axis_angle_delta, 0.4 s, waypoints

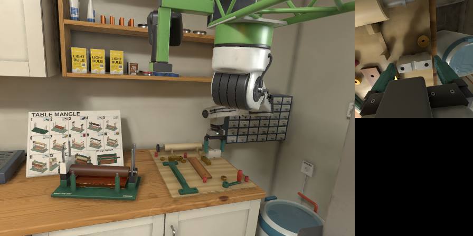R 909 -225 955, 0 0 -100, 6 -100 0, 94. Base. Camera -210 300 1423, 94 -25 -23, -24 -97 6

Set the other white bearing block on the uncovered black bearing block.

position: 0.0 -0.1 -0.1; rotation: -0.26 -0.92 -0.29 0.1; gripper: 6.9
base: 0.0 0.0 0.0
